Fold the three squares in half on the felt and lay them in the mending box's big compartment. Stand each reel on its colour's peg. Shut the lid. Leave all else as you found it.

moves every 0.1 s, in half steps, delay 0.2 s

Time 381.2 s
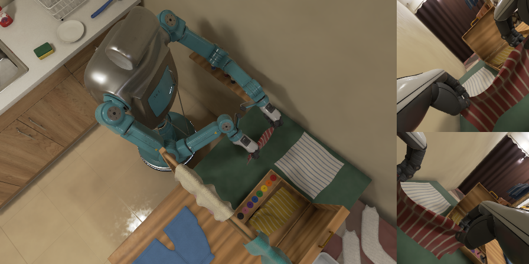C569 R551814344522596481573471439000t515541622i521555624m504557623e455792340 L579814378525595479428533561000t515457622i521444625m504446624e511790463

R500500500499500498500 L500500500499500498500
hold
R500500500
hold
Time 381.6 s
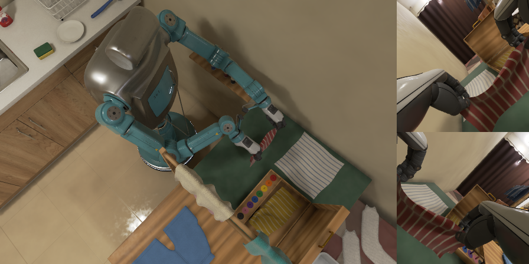C569 R552813342524595480573469439000t515541622i521555624m504557623e456791340 L580813377526594478429534561000t515457622i521444625m504446624e511790463

hold
R499500498
R498500496
hold
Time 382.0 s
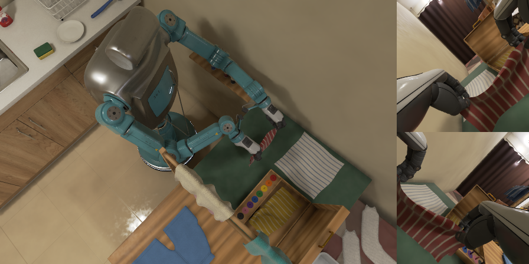C569 R552813342524595480573469439000t515541622i521555624m504557623e456791340 L580813377526594478429534561000t515457622i521444625m504446624e511790463

hold
hold
hold
hold
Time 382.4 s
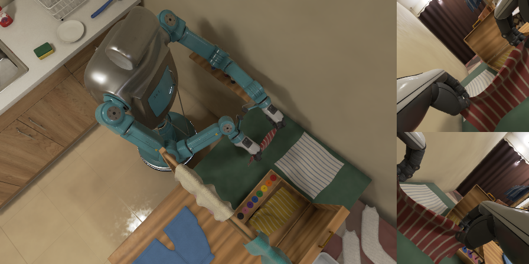C569 R552813342524595480573469439000t515541622i521555624m504557623e455791339 L580813377526594478429534561000t515457622i521444625m504446624e511790463

hold
hold
hold
hold
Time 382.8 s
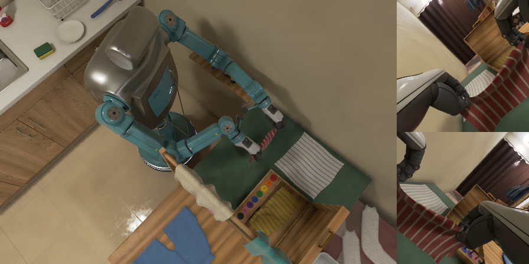C569 R552813342524595480573469439000t515541622i521555624m504557623e455791339 L580813377526594478429534561000t515457622i521444625m504446624e511790463

hold
hold
B500502496
B501508484
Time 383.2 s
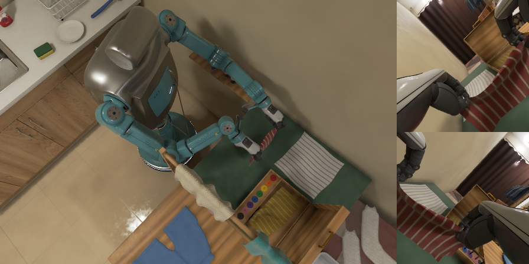C569 R552813342524595480573469439000t515541622i521555624m504557623e455791339 L580813377526594478429534561000t515457622i521444625m504446624e511790463

B504518467
B506526451
B507531441
B507532439
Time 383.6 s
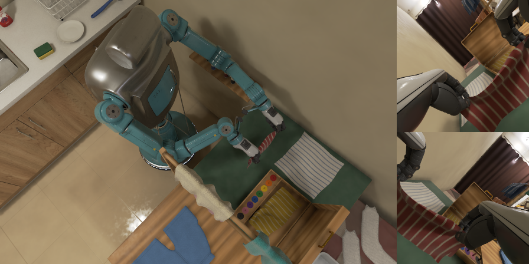C569 R547813335522595478567469433000t515541622i521555624m504557623e451791342 L579813368524594476435534567000t515457622i521444625m504446624e518790459

B506530443
B505525453
B503517468
B501507486
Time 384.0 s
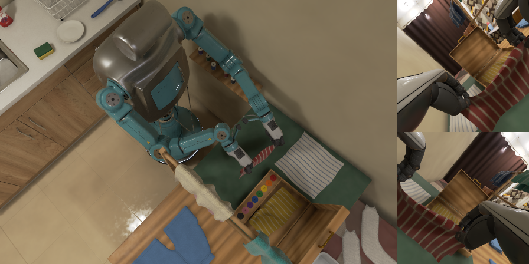C569 R539813325518595475556469423000t515541622i521555624m504557623e444791347 L575813352520594472446534577000t515457622i521444625m504446624e530790451

hold
hold
hold
hold
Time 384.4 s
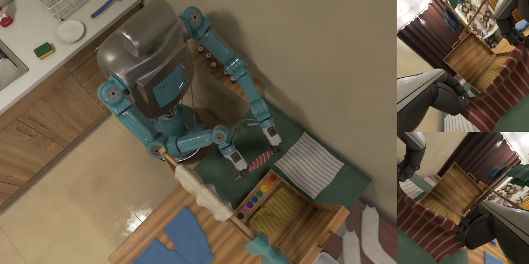C569 R536813323517595474552469421000t515541622i521555624m504557623e443791348 L573813348519594471449534579000t515457622i521444625m504446624e532790450

hold
hold
hold
hold
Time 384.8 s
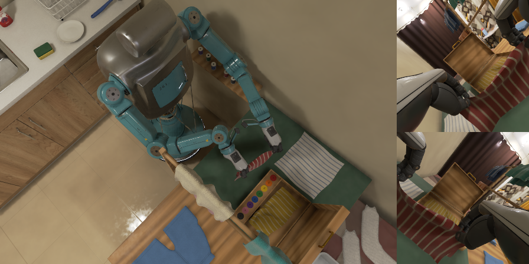C569 R536813323517595474553469421000t515541622i521555624m504557623e443791348 L573813348519594471449534579000t515457622i521444625m504446624e532790450

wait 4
R504498483497500497500 L498498488497498497500
R510494465495500497500 L497494479493496495500
R511492457493500495500 L496492474493496495500
R512492458493498495500 L496492474492496494500
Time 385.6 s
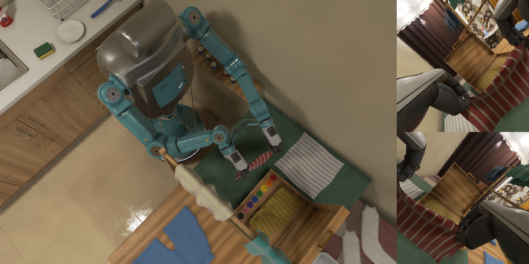C569 R537813319518594472552467421000t515541622i521555624m504557623e444791347 L573813346521593470448537577000t515457622i521444625m504446624e531790449

R512494461493498495500 L496494474492496494500
R513494460493500495500 L498496476492496494500
R512494458493500495500 L499494474492496494500
R513494460493500495500 L496494474492496494500
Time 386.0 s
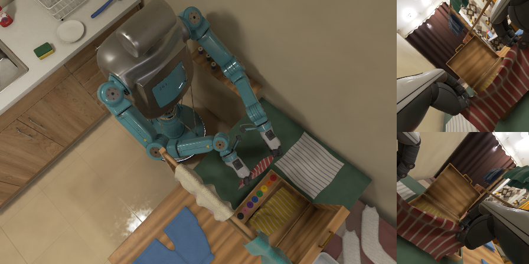C569 R540811310522592468551461424000t515541622i521555624m504557623e444788345 L573811341526590465448543574000t515457622i521444625m504446624e528790445

R510492460493500495500 L496492474493496495500
R512492461493498495500 L496494474493496495500
R512494458493498495500 L499494474492496494500
R512494458493500495500 L496494474490496495500
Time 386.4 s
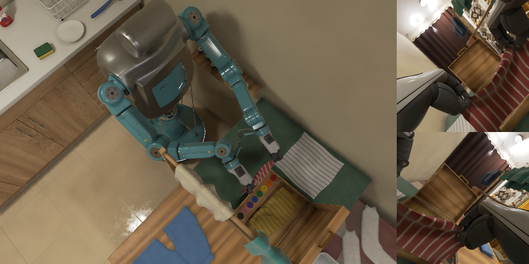C569 R543810301525590463550456426000t515541622i521555624m504557623e445785344 L572810335530587461448549570000t515457622i521444625m504446624e525789440

R512492461493500495500 L496492474490496495500
R511494464493500495500 L496494477493496495500
R506496476 L498496486496498495500
hold
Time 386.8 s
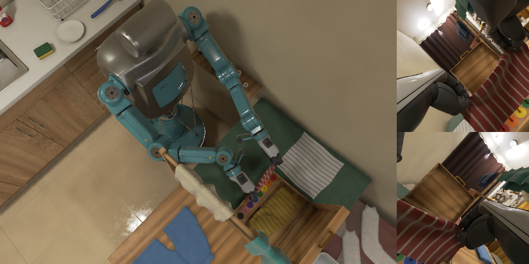C569 R545808294527587460549451428000t515541622i521555624m504557623e448782343 L572808330534584457447555565000t515457622i521444625m504446624e521789435

L500500500
R500500500
hold
hold
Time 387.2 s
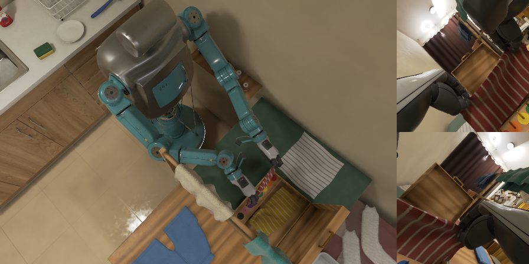C569 R545808292528587459549450428000t515541622i521555624m504557623e448782343 L572808329535583456448556564000t515457622i521444625m504446624e521788435

R501498502
Re503510513
Re506520526
Re508524530
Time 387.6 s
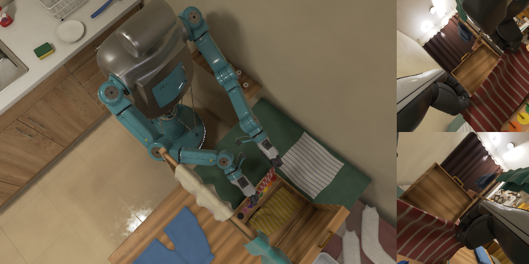C569 R546808292528587459549450428000t515541622i521555624m504557623e448782344 L571808329535583456448556564000t515457622i521444625m504446624e521789435

Re509520532
Re511518535
Re513514536
R500502500e512510532
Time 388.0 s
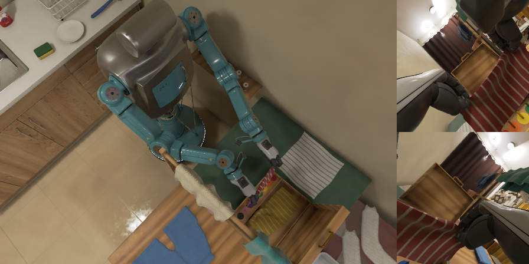C569 R546808291528587459549450428000t515541622i521555624m504557623e450787351 L572808329535583456448556564000t515457622i521444625m504446624e521789435

Re507506520
hold
hold
hold
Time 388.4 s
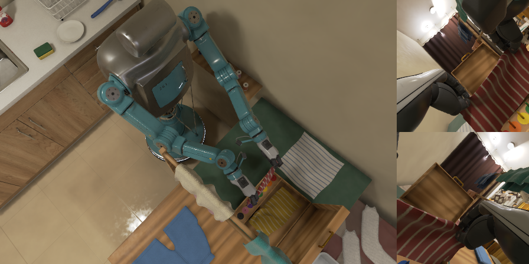C569 R546808292528587459549450428000t515541622i521555624m504557623e452788355 L572808329535583456448556564000t515457622i521444625m504446624e521789435

B504505494
B512516481
B521528468
B526536460
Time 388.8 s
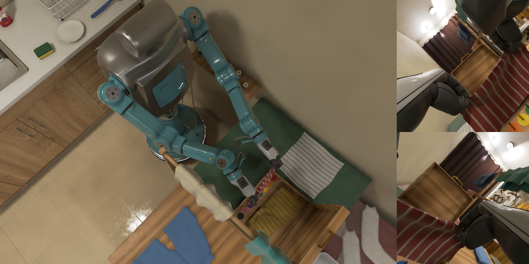C569 R544808289527587458547450427000t515541622i521555624m504557623e454788355 L571807326535583456450556566000t515457622i521444625m504446624e524789433

B525536460
B520527468
R496498499 B510514484
B508503496
